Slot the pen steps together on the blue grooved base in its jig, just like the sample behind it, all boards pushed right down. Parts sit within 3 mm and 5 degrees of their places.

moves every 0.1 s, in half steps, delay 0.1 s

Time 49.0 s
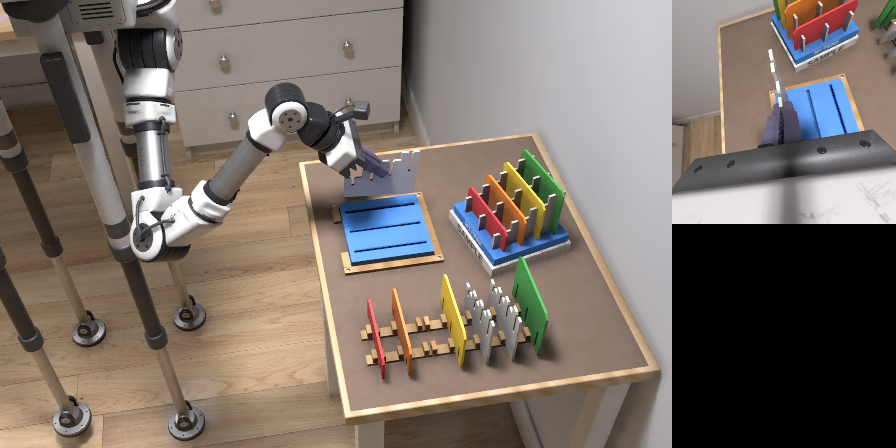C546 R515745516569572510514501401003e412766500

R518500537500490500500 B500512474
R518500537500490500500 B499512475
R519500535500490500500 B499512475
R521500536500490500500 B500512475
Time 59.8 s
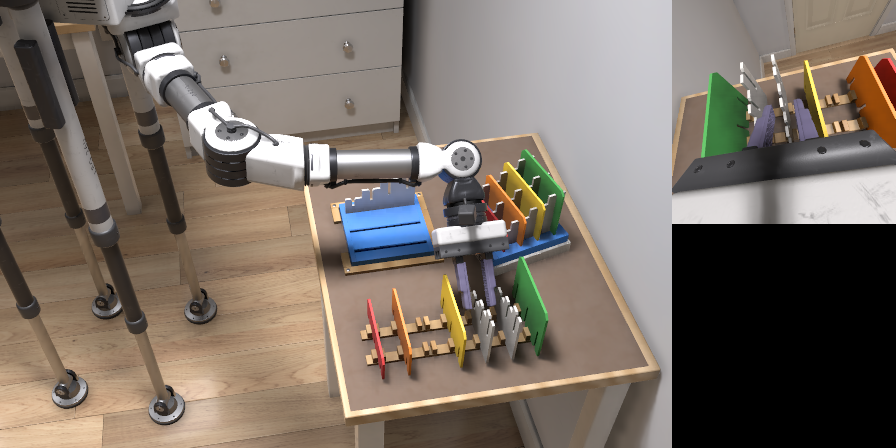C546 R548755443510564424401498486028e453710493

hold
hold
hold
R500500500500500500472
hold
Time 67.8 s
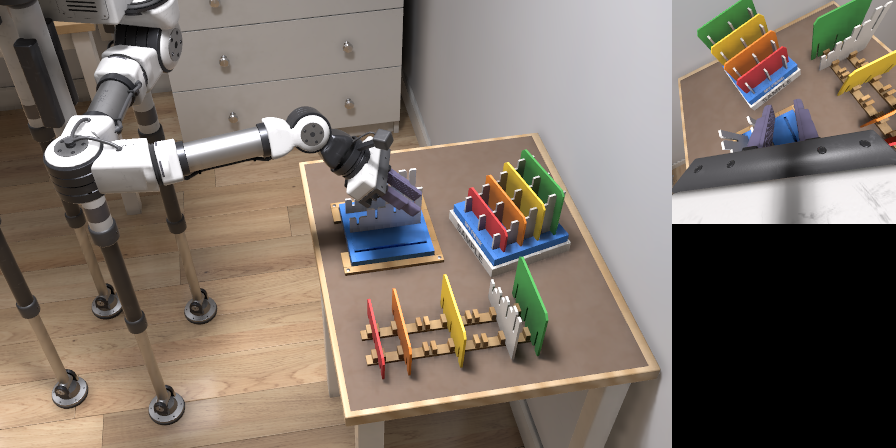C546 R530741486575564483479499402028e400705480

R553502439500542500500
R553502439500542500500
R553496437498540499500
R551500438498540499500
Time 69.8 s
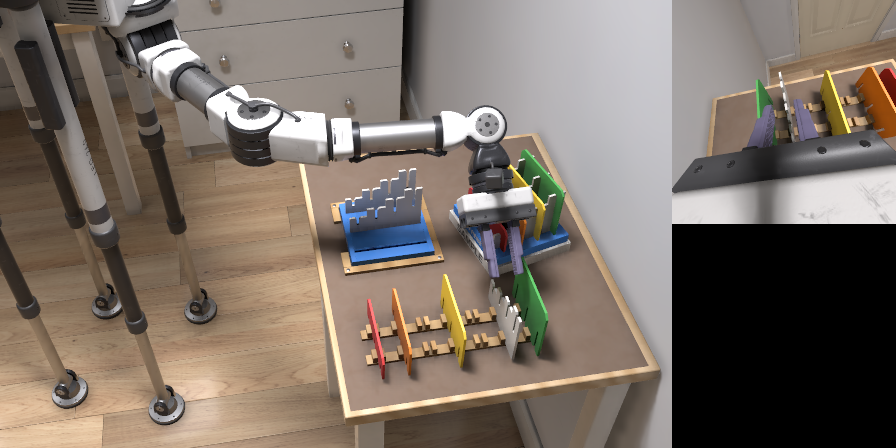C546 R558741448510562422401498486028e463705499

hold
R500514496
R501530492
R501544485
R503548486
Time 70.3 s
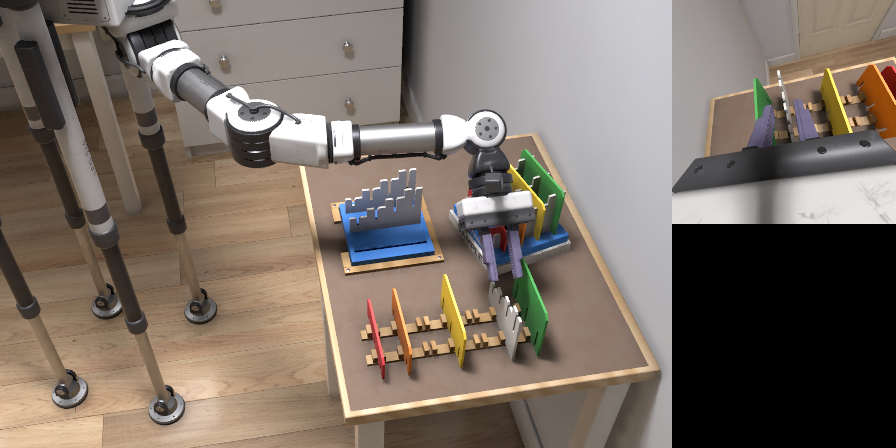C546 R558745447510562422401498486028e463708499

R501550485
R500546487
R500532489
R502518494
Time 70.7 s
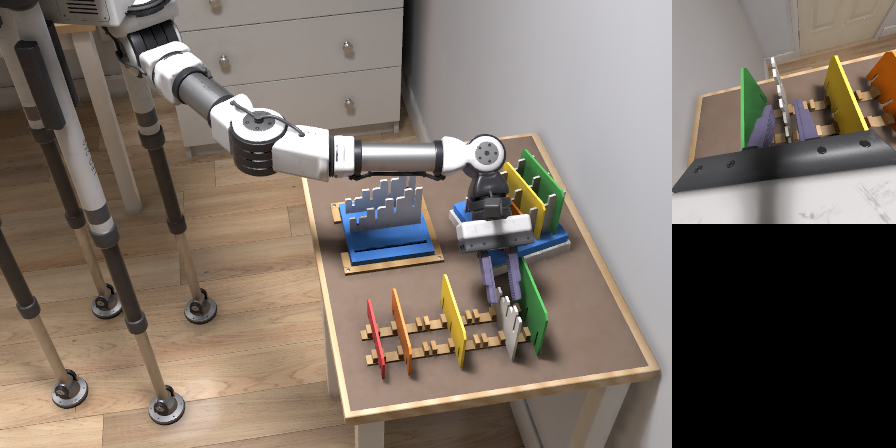C546 R558754444510562422401498486028e464712500

R501506498
R500502500
R500500500500500500472
hold
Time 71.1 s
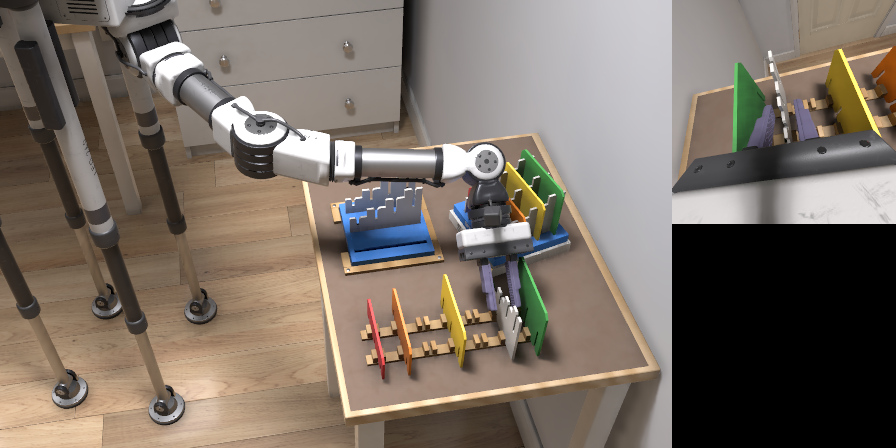C546 R559756444510562422401498486028e464713500

hold
hold
hold
hold
R498498499
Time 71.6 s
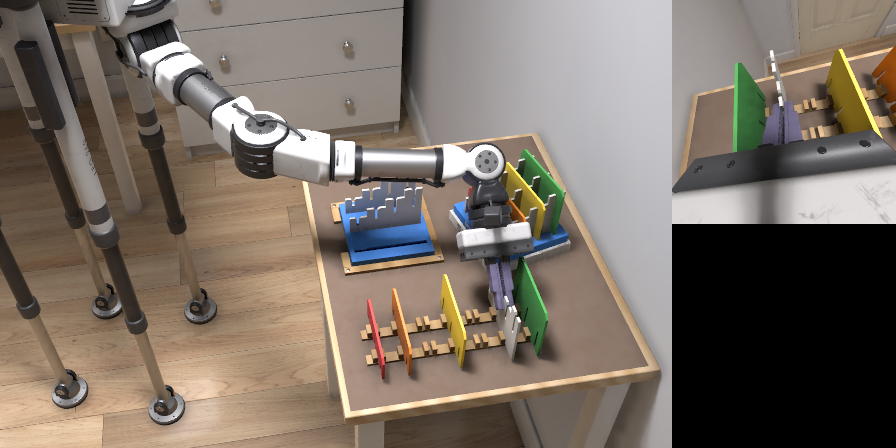C546 R559756444510562422401498486003e464713500

R498490499
R497478501
R494458504500496500500
R490444509499492502500
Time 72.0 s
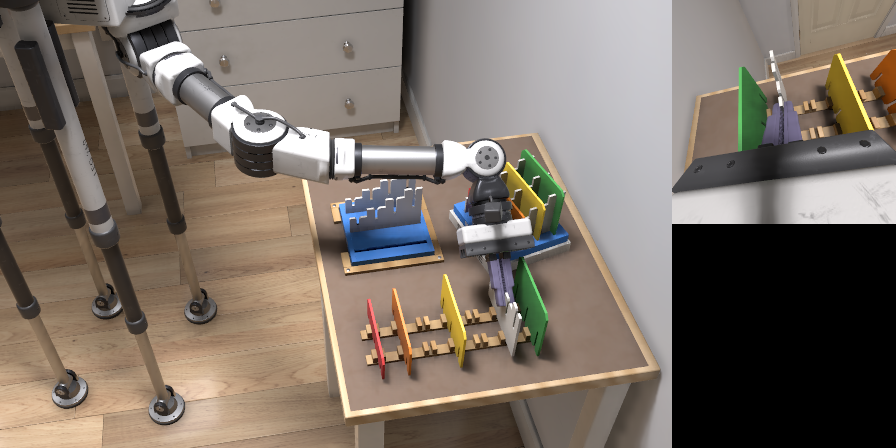C546 R559751444511562422401499485003e463711499

R478448519499482502500
R468464535502472501500
R456486543502464501500
R454494549502462501500
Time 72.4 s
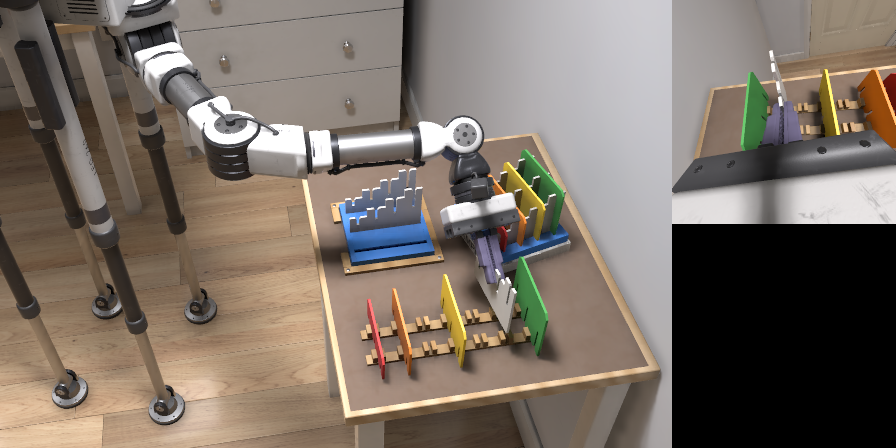C546 R552744450524563426405498468003e449706490

R451500550502460501500
R451500552502460501500
R451502552501460503500
R453502553501460503500
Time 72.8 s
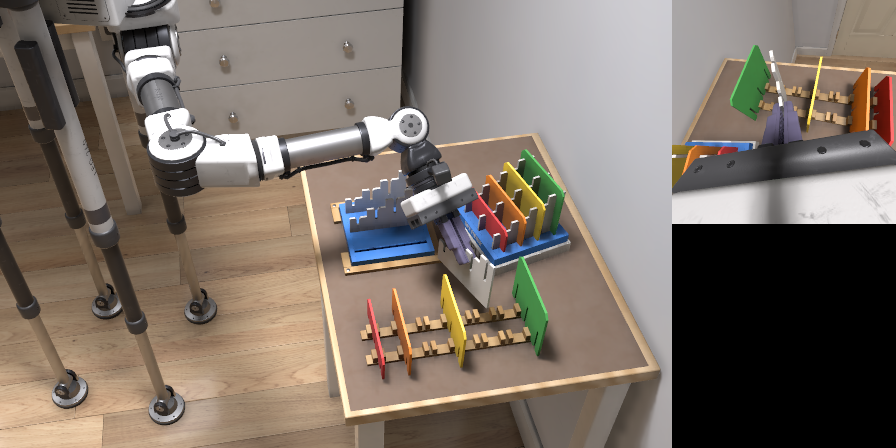C546 R542744461543563435418497443003e429706483

R453502553502460501500
R452502555502458501500
R450502554502458501500
R450502554502460501500
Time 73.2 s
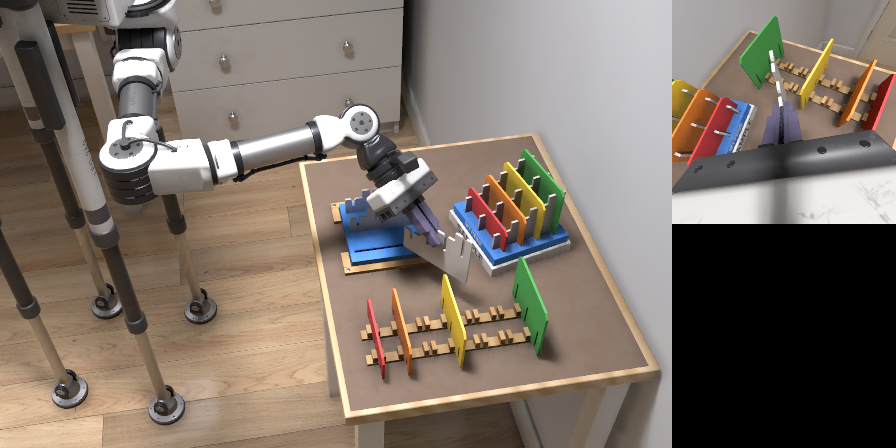C546 R533744472559564451437497422003e411707480

R450500554502460501500
R450500554501460503500
R453502551501458503500
R459502547501458503500
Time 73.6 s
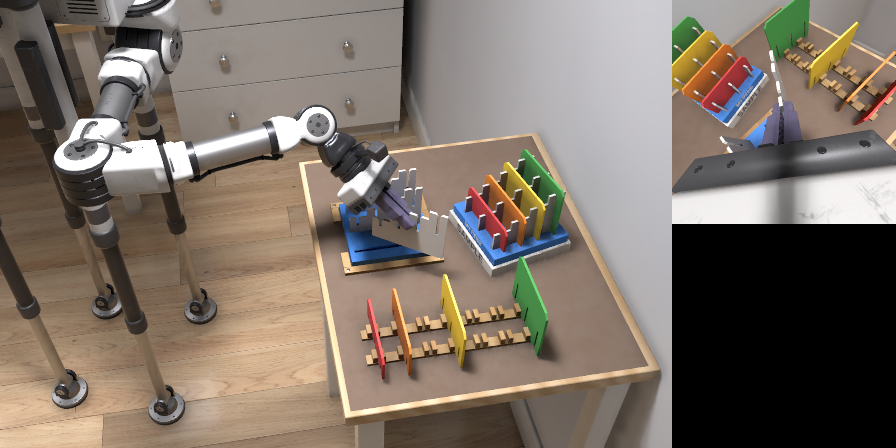C546 R522744482569565469462497408003e394707481

R472502536504458501500e443482511
R485502524504460501500e460476509
R494502515502460501500e476482506
R498500510502460501500e486492503
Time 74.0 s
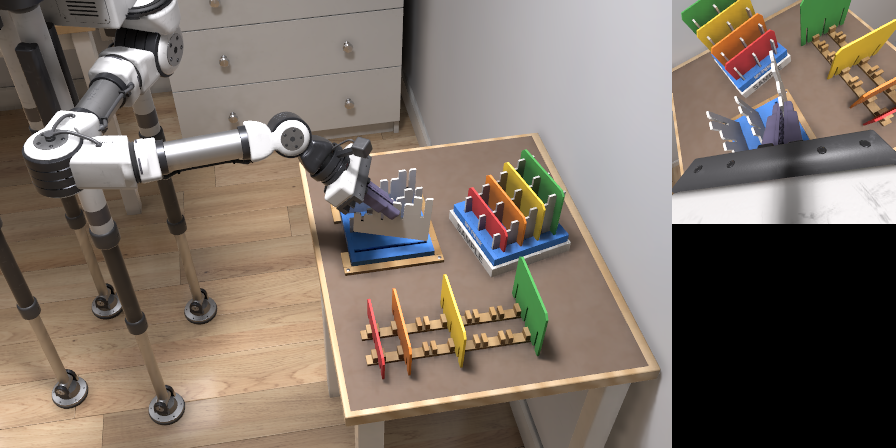C546 R518744488574566491490499401003e386703482

R500502506501464503500e496504500
R500500504501468503500
R500500504500478500500
R499500502500488500500
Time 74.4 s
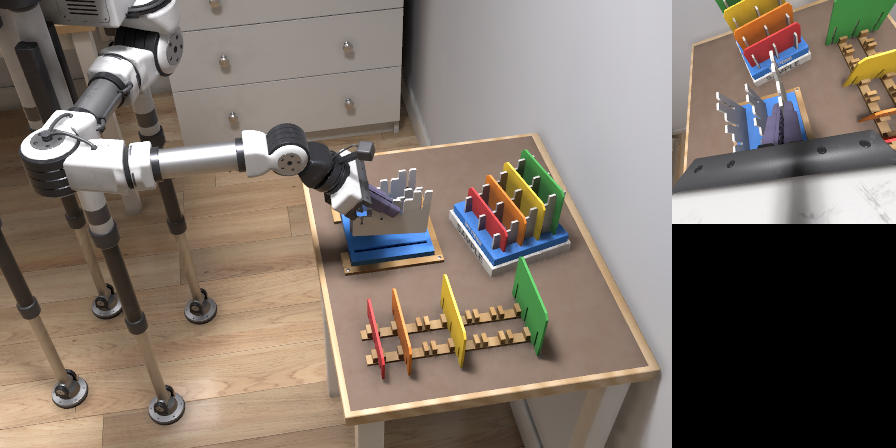C546 R518744489574567509512500401003e385705482

R500500500500494500500
hold
R500500500
hold
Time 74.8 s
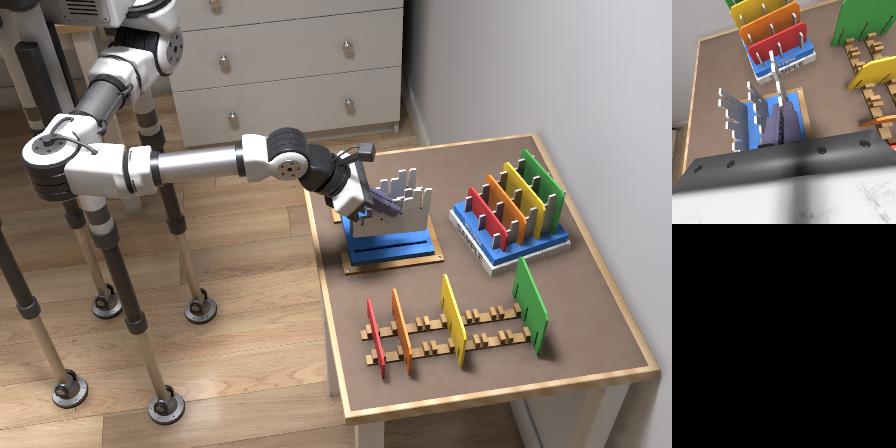C546 R518744490574567511514500401003e385706482

R500502500
R500510500
R500520500
R502526501
R502526501
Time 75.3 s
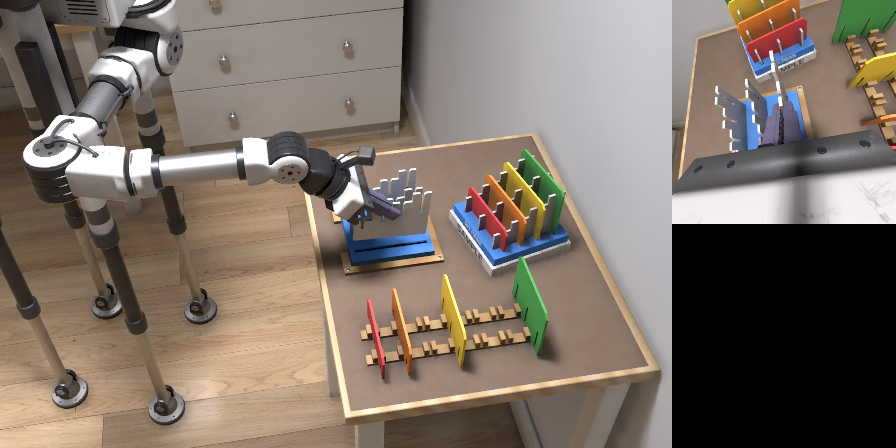C546 R519748490574567511514500401003e385707482

R499522502
R497518501
R498514499
R501512498
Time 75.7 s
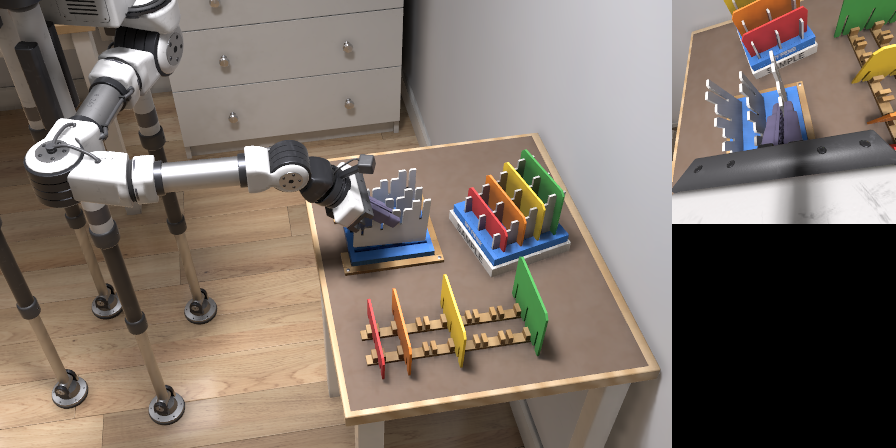C546 R518752490574567511514500401003e385709482

R503510499
R502508501
R502506501
R504504501501500498500
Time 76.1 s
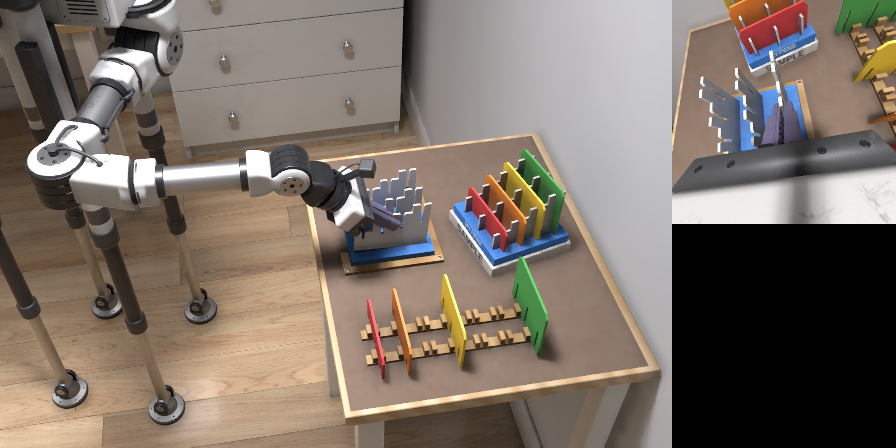C546 R519754490574567510514500401003e386710482

R502504501500500496500
R498508499500500494500
R496510499500500494500
R496512499502500494500
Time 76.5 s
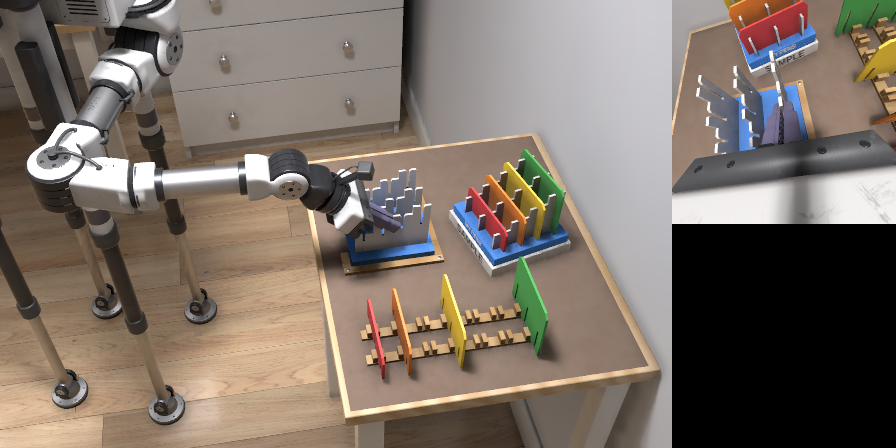C546 R519755490576564511514500401003e384713483

R498510499
R498506499501500498500
hold
hold
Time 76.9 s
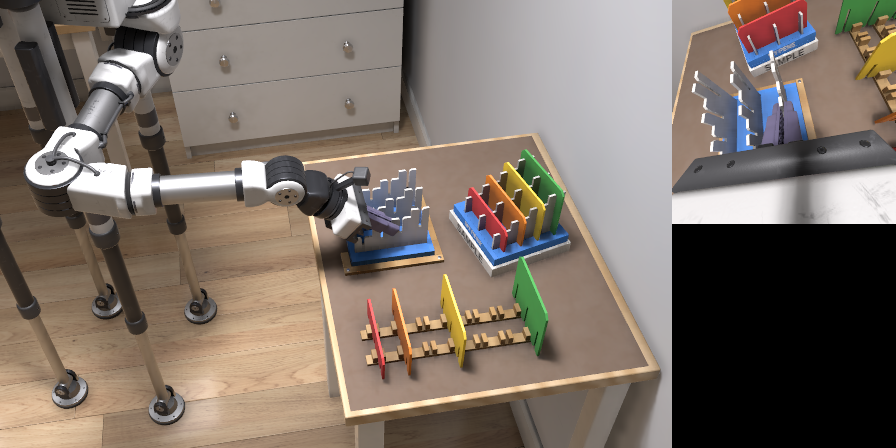C546 R518756490577563511514500401003e383715483

R500502500
hold
R500502500500500500525
hold
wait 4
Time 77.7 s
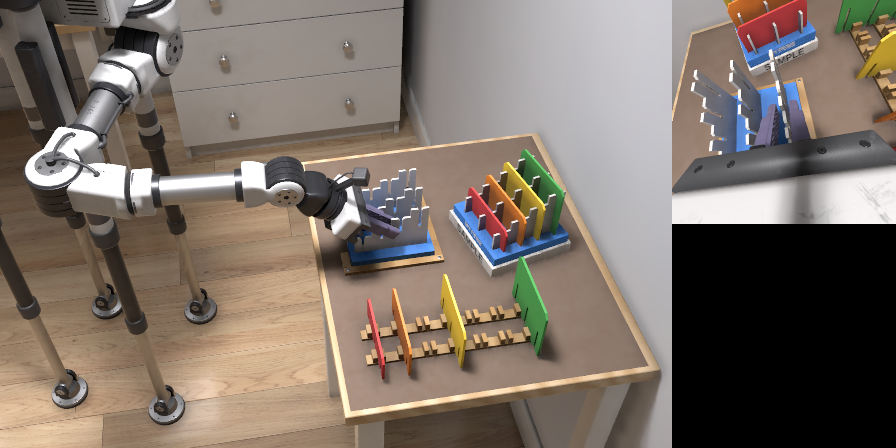C546 R518757490577563511514500401028e383715483

R500498500
R496492500
R492482499
R479458494
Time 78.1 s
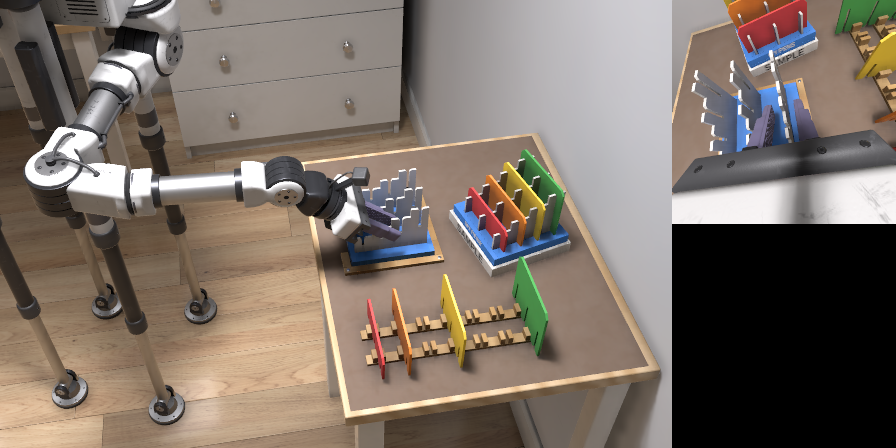C546 R518756490577563511514500401028e382714483

R469436486500504500500
R463424461499512502500
R467430434499522502500
R475452407501530503500
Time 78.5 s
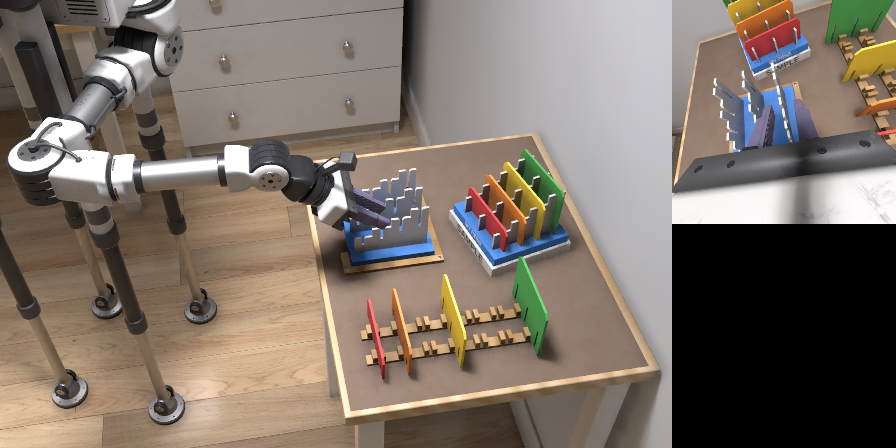C546 R511742484577563506508500400028e375706485

R487478393503536503500
R498504390503540503500
R507518402501542503500
R508518428499542502500
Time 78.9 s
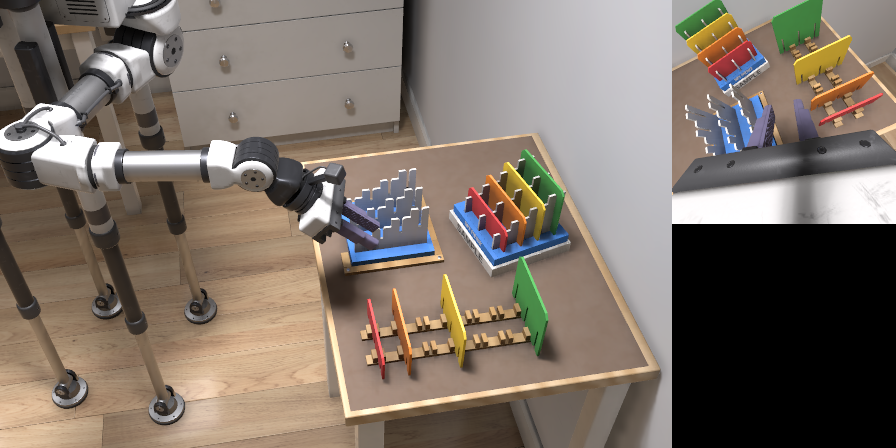C546 R509739463575565488482502402028e377701485

R504514455499542502500
R498508476501542503500
R498502489501542503500
R496500492501542503500
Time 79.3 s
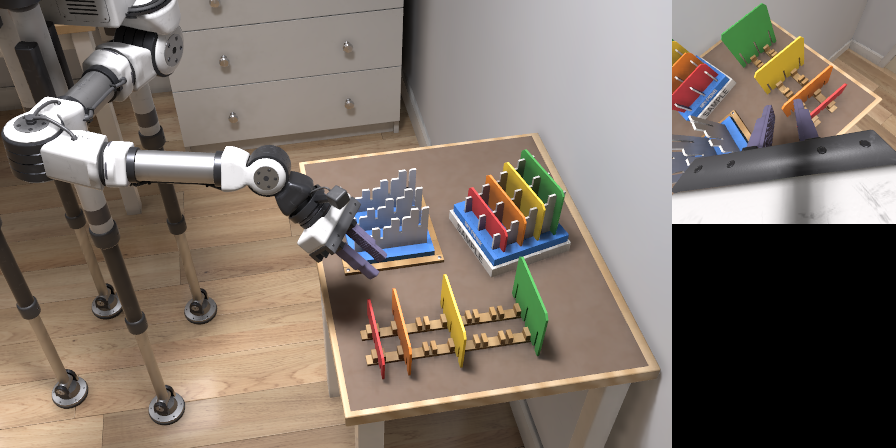C546 R509742454567566467454501411028e381697484

R496500494502542501500
R496500494502540501500
R496500494501540503500e543486493
R495502496501542503500
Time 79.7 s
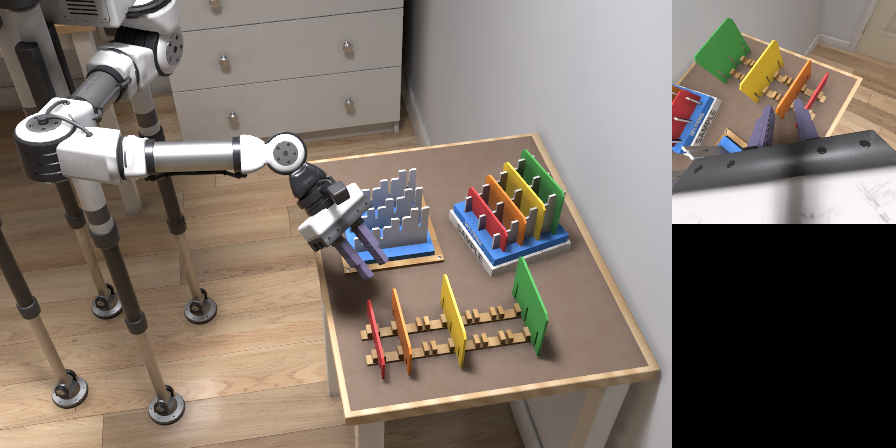C546 R508741453554567450431502428028e388696483

R494504493501542503500
R495512485503542503500
R495522473503540503500
R498532465501540503500
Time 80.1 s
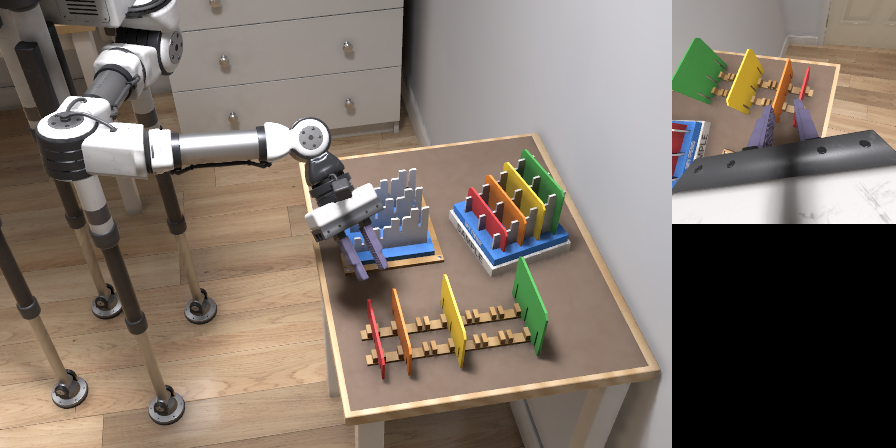C546 R507743451535569437412501452028e398695481

R496536464500540504500
R496524475500538504500
R494512487501534503500
R495502496502524501500
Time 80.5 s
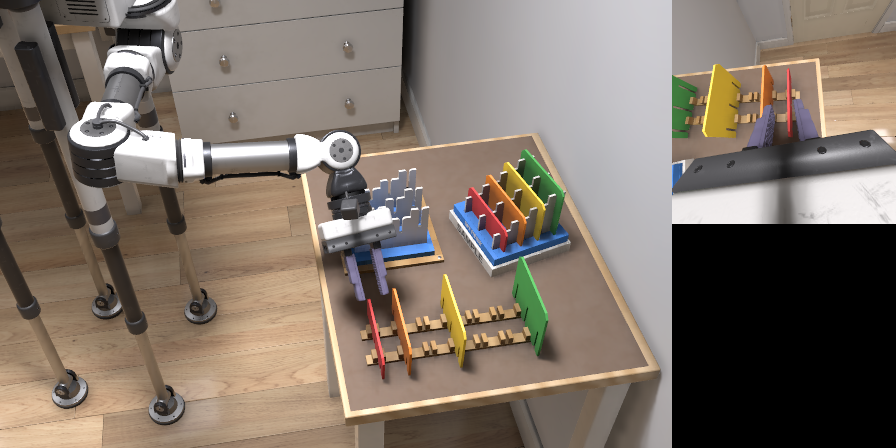C546 R506749445515570430403499477028e409698480

R498500499500514500500
R500500500500506500500
hold
hold
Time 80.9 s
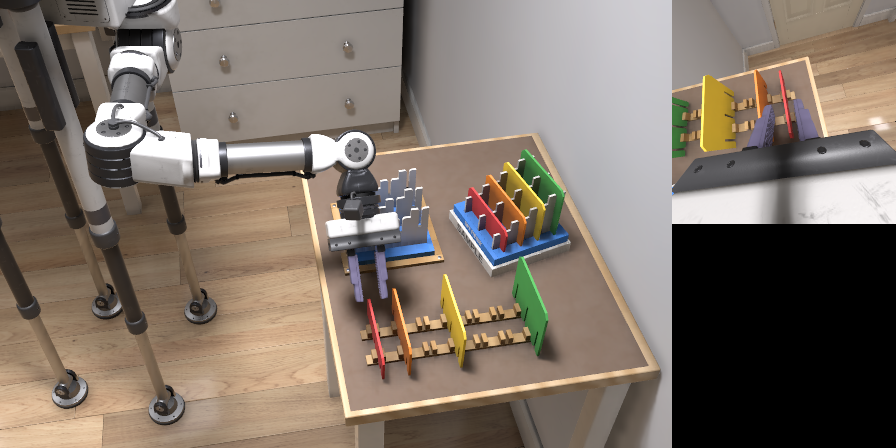C546 R506749444509570430401499487028e411698480

hold
R501512498
R500522494
R502534490
R502538488
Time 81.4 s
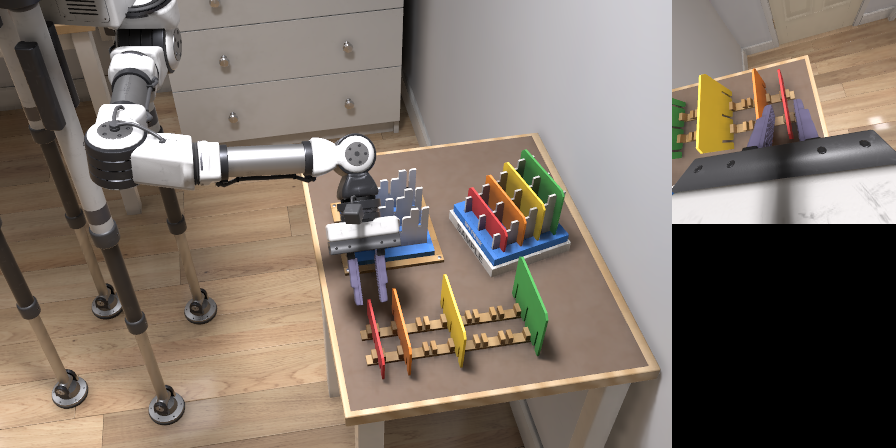C546 R505752444509571430401499486028e412700480

R502540488
R502538490
R501528492
R501514496
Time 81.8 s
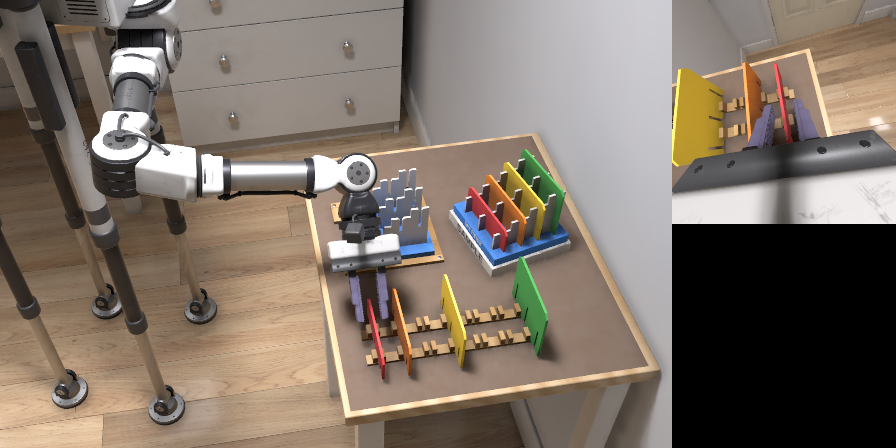C546 R506760441508571430401498486028e412704480

hold
R500502500
R500502500500500500472
hold
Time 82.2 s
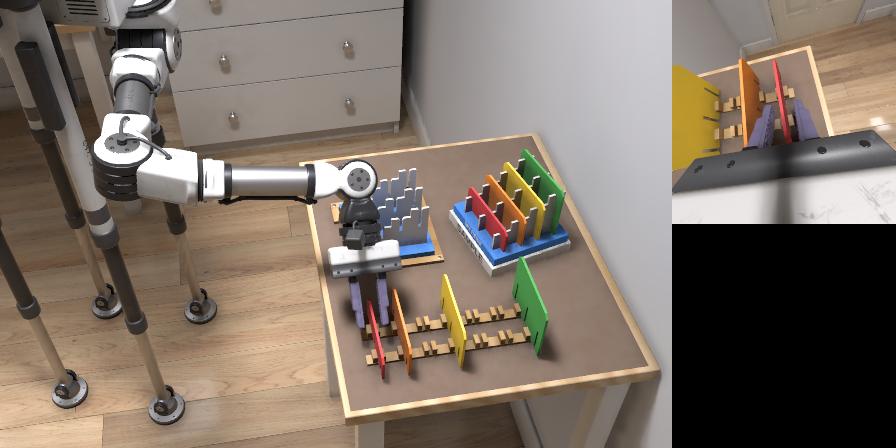C546 R506761441509570430401498486028e412705480

hold
hold
hold
hold
